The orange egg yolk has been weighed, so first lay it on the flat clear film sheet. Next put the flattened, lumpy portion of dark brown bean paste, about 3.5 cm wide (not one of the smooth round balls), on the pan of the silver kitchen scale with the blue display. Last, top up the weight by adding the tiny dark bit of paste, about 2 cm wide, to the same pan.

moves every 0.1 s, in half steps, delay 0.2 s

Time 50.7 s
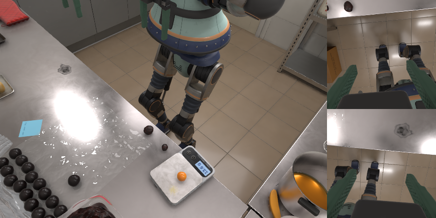C551 R424608450500600500432500573080e417561520 L497605413500600500431500572080e556557375

hold
L503504488
L507510473500498500500
L513518449500496500500
L517524429499494502490
L521530415499494502500
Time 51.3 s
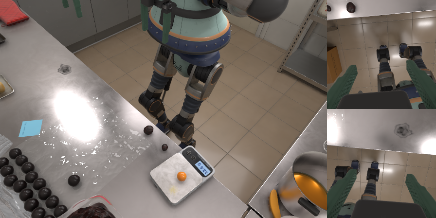C551 R424608450500600500432500573080e417561520 L498607409500600500430500572080e558559374

L521534409497494501500
L520536406497494501500
L523538405497494501489e547528496
L522540407497494501500
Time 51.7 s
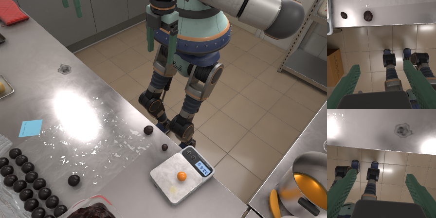C551 R424608450500600500432500573080e417561521 L502614391499600499427500568070e568567371

L521540409497494501500
L521544409497494501500
L521544409497492501490
L520544411497492501500
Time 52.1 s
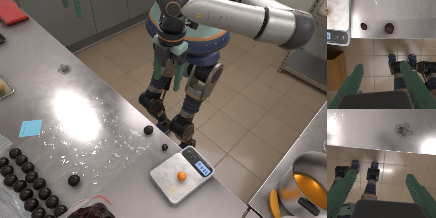C551 R424608450500600500432500573080e417561521 L508623370499600498424500565059e578573370

L520546411497494501500
L520550413497494501500
L519552415497494501500e504514500
L518554416497494503500e494510498
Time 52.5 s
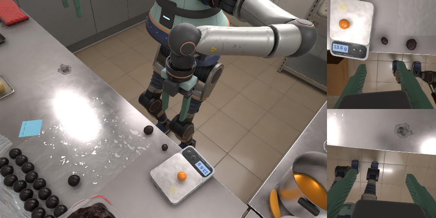C551 R424608450500600500432500573080e417561521 L512632353498600497421500562049e582579370

L517558418497494503500
L516558426
L514560436499496502500
L508552456
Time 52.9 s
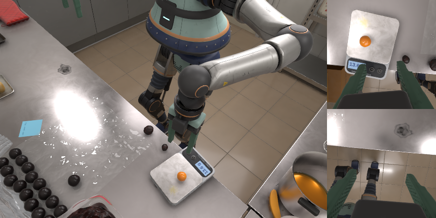C551 R424608450500600499432500573080e417561520 L517646332497600496418500558049e581582370

L503542477
L500526489
L500510496
hold
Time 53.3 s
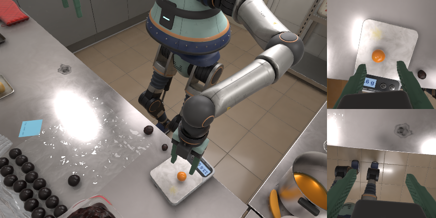C551 R424608450500600500432500573080e417561520 L519657324497600496418500557049e578587369

hold
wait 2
L502520496
L503542493
L502554494
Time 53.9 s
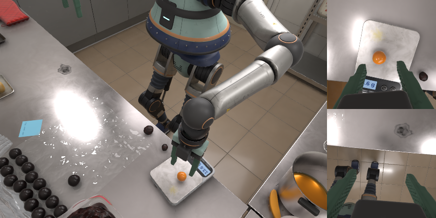C551 R424608450500600500432500573080e417561520 L519657324497600496418500557049e577587369

L502552496
L501542498
L500528500498500499477
L500516500
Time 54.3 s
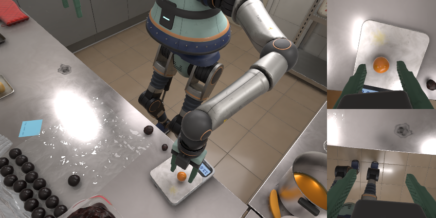C551 R424608450500600500432500573080e417561520 L520668322497600496418500557049e576591368

hold
L500502500
Le498492499
hold
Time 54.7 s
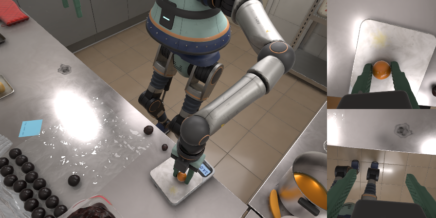C551 R424608450500600500432500573080e417561520 L520672322497600495418500557027e575593368

hold
L497482503
L488464508
L464458524
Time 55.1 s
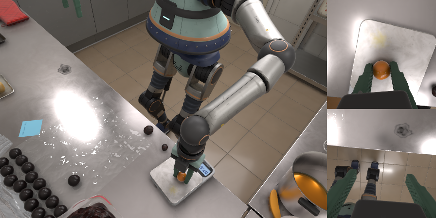C551 R424608450500600500432500573080e417561520 L520672322497600495418500557027e575592368

L442462540
L423472552
L417486558
L412494558e441494497
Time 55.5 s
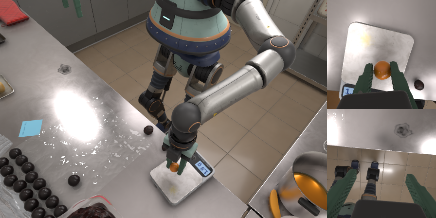C551 R424608450500600500432500573080e417561520 L512664327497600495418500557027e573589368

L412498558e434494502
L412502558e430498505
L415510557e429504509
L416516555
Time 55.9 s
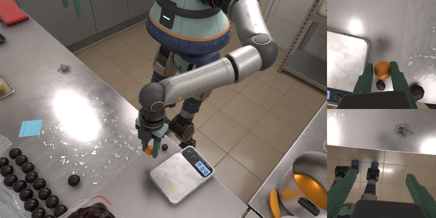C551 R424607450500600500432500573080e417560520 L493662340497600495418500557026e560588368

L417522556
L430532548
L442540539
L461546525
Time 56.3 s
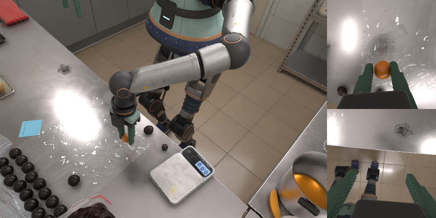C551 R424608450500600500432500573080e417561520 L475665352497600495418501557026e544590371

L479546513
L492536503
L497524501
L500512500
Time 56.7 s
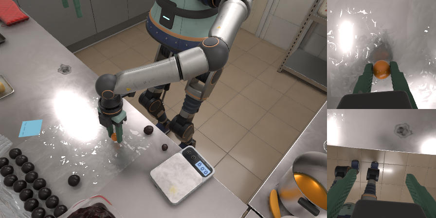C551 R424608450500600500432500573080e417561520 L465675358497600495418500557026e535596375

hold
hold
hold
L500500500500500500511
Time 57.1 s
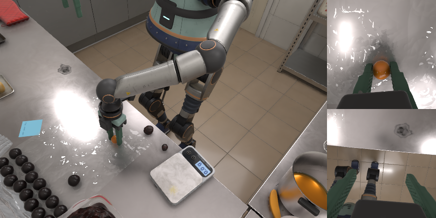C551 R424608450500600500432500573080e417561520 L465678359497600495418500557026e534598375

hold
hold
hold
L500492500500500500510e496490498
L500476500e502478496
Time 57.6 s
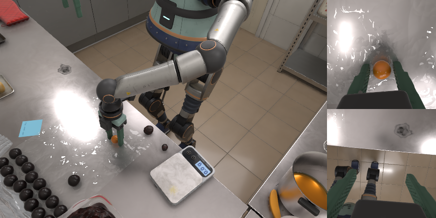C551 R424608450500600500432500573080e417561520 L465678359497600495418500557037e534598375

L507456503500500500512
L518440508
L533438514
L556446522
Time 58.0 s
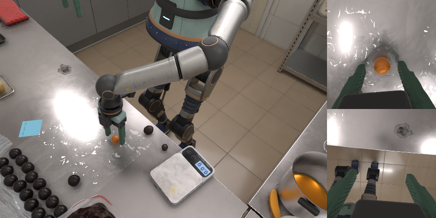C551 R424608450500600500432500573080e417561520 L466673359497600495418500557056e535594374

L574464529
L582484533
L578502531
L569516527e561496493
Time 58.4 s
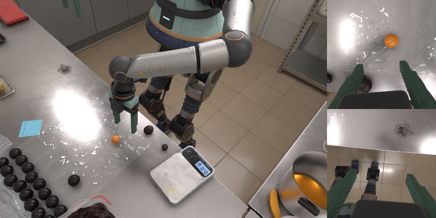C551 R424608450500600500432500573080e417561520 L477661363496600495418500557058e549587369

L552524520
L530526511
L515524506
hold
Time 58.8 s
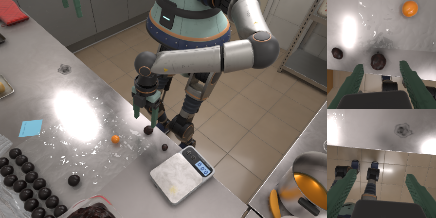C551 R424608450500600500432500573080e417561520 L492663369496600495418500557058e563587368

L502502501
hold
hold
L498518499
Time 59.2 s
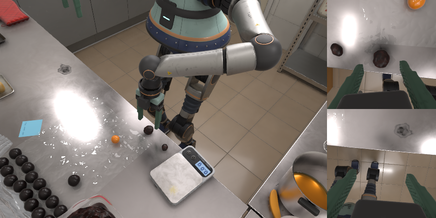C551 R424608450500600500432500573080e417561520 L494666370497600495418500557058e564588368

L497534497
L499542497
L499542497
L500534500
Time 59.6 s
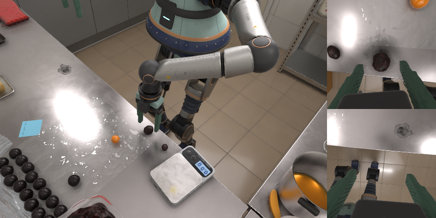C551 R424608450500600500432500573080e417561520 L493671370497600495418500557058e563590368

L500524500500500500472
L501512498
L500506500
hold
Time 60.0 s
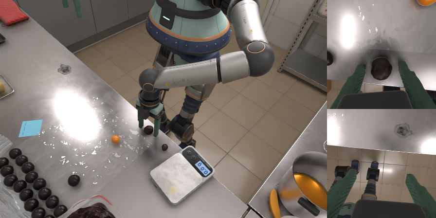C551 R424608450500600500432500573080e417561520 L493678370497600496418500557049e562593368

hold
hold
L501480498
L503458493
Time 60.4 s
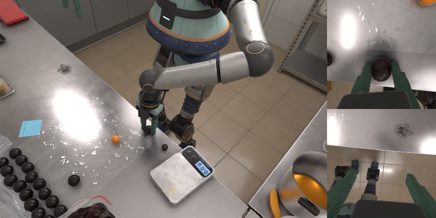C551 R424608450500600500432500573080e417561520 L493678370497600495418500557031e562593368

L510444476
L520440454e527470498
L530448430e534474501
L536464415e534488501
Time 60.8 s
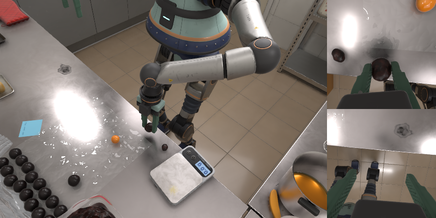C551 R424608450500600500432500573080e417561520 L495669366497600495418500557031e565590368

L539480408e530498502
L541488404e521500502
L541498404e510498502
L539506408
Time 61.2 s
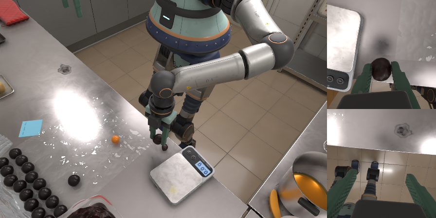C551 R424607450500600500432500573080e417560521 L503662347497600496418500557030e572587368

L534514415
L530524428
L520530448
L514536467
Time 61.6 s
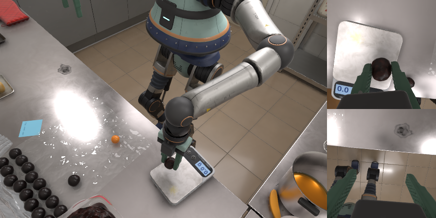C551 R424607450500600499432500573080e417561520 L511664328497600496418500557030e572588368

L506534485
L502526494
L501512498
hold
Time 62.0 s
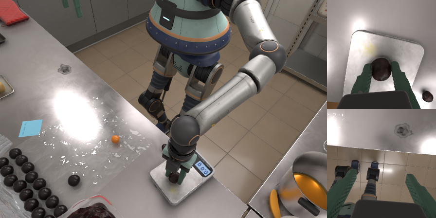C551 R424608450500600500432500573080e417561520 L514671322498600496418500557030e569592368

hold
L500500500500500500511
hold
hold
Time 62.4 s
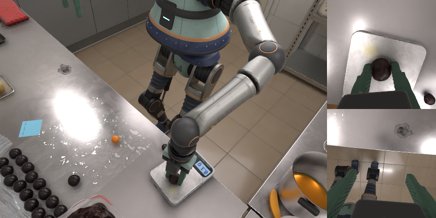C551 R424608450500600500432500573080e417561520 L514672321497600495418500557030e569593368

hold
L499498502
L499480502
L499460506500498500500
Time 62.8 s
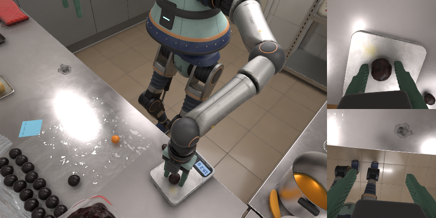C551 R424608450500600500432500573080e417561520 L514672321497600496418500557041e569593368

L496446531500492500500
L490446559500488500500e533466505
L485464583500486500500
L483490597502486501500
